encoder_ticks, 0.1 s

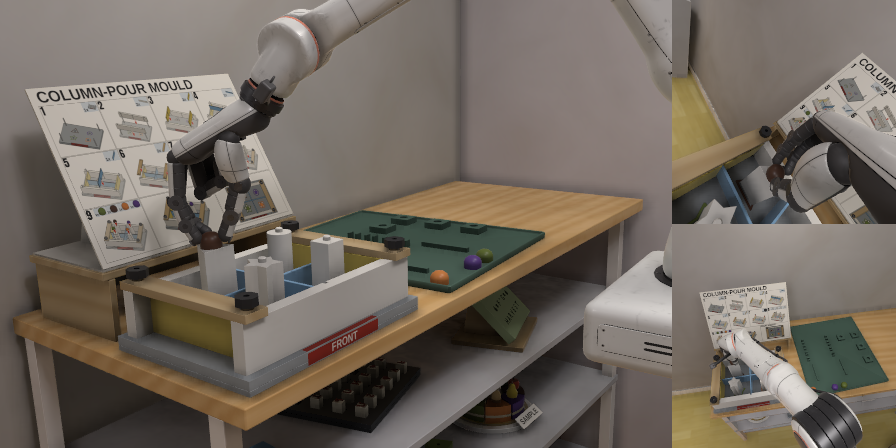R joints -26 26 92 -6 29 -9, 683 333 167, 0 1 -100, 89 45 0, 16, tips 21 46 176, 35 87 179, 8 81 177, -15 61 79, -31 60 72. Torso joints 572. Base. Camera -125 1073 426, 60 -77 -23, -79 -61 -4
1751,2340,3094,1982,2378,1947,16,21,46,176,35,87,179,8,81,177,-15,61,79,-31,60,72,572,0,0,2048

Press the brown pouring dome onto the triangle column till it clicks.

1751,2345,3095,1983,2375,1947,1,25,82,162,31,67,172,7,66,170,-15,62,79,-31,59,72,572,0,0,2048
